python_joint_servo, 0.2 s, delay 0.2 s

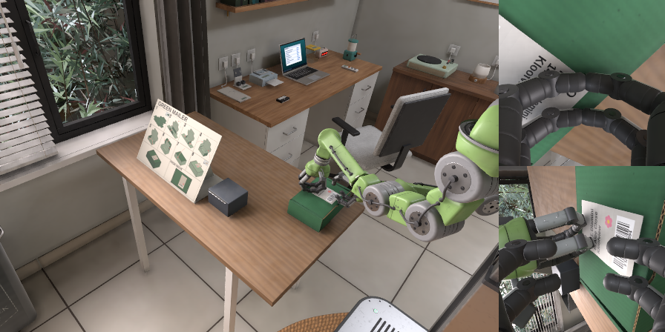R joints -48 -33 29 104 115 68 36, 460 -2 126, 88 6 -47, -47 -3 -88, 40, tips 18 -28 130, 18 28 131, -18 27 130, -18 -28 131. L joints -23 8 46 47 133 120 25, 554 27 70, 10 7 -99, 71 69 12, 0, tips 18 7 130, 18 -4 129, -18 -5 129, -18 6 130. Torso joints 718. Base. Camera 43 970 953, 54 -59 -60, -71 -71 7
right.servo_j([-0.842, -0.577, 0.513, 1.821, 2.004, 1.180, 0.623])
right.gripper.move(0.040)
right.move_thumb(0.018, -0.028, 0.130)
right.move_index(0.018, 0.028, 0.131)
right.move_middle(-0.018, 0.027, 0.130)
right.move_ring(-0.018, -0.028, 0.131)
left.servo_j([-0.396, 0.147, 0.797, 0.813, 2.324, 2.092, 0.439])
left.gripper.move(0.000)
left.move_thumb(0.018, 0.007, 0.130)
left.move_index(0.018, -0.004, 0.129)
left.move_middle(-0.018, -0.005, 0.129)
left.move_ring(-0.018, 0.006, 0.130)
torso.move(0.718)
base.move(0.000, 0.000, 0.000)

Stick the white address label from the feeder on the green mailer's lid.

right.servo_j([-0.831, -0.572, 0.514, 1.817, 2.018, 1.172, 0.614])
right.move_thumb(0.018, -0.027, 0.131)
right.move_index(0.018, 0.028, 0.130)
right.move_middle(-0.018, 0.028, 0.130)
right.move_ring(-0.018, -0.028, 0.130)
left.servo_j([-0.397, 0.158, 0.771, 0.802, 2.333, 2.069, 0.456])
left.move_thumb(0.018, 0.002, 0.127)
left.move_index(0.018, 0.004, 0.126)
left.move_middle(-0.018, 0.004, 0.126)
left.move_ring(-0.018, -0.004, 0.126)
